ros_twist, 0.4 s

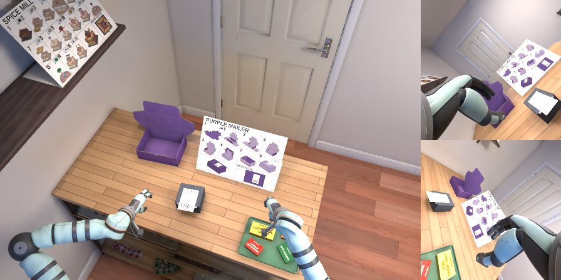R 486 -345 1230, 17 5 -98, 94 30 18, 41, tips 12 12 104, 17 66 105, 4 65 105. L 485 131 1211, 45 -12 -88, -85 23 -47, 36, tips 13 -15 104, 17 -64 105, 4 -64 105. Base. Camera -131 -236 2446, 61 10 -79, 13 -99 -3

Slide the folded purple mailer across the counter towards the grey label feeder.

right_twist: {linear: {x: 0.001, y: 0.004, z: 0.001}, angular: {x: 0.00, y: 0.00, z: 0.00}}
right_gripper: {position: 0.041}
right_thumb: {thumb_x: 0.000, thumb_y: 0.000, thumb_z: 0.000}
right_index: {index_x: 0.000, index_y: 0.000, index_z: 0.000}
right_middle: {middle_x: 0.000, middle_y: 0.000, middle_z: 0.000}
left_twist: {linear: {x: 0.001, y: 0.004, z: -0.001}, angular: {x: 0.00, y: 0.00, z: 0.00}}
left_gripper: {position: 0.035}
left_thumb: {thumb_x: 0.000, thumb_y: 0.000, thumb_z: 0.000}
left_index: {index_x: 0.000, index_y: 0.000, index_z: 0.000}
left_middle: {middle_x: 0.000, middle_y: 0.000, middle_z: 0.000}
cmd_vel: {linear: {x: 0.108, y: 0.279}, angular: {z: -0.375}}
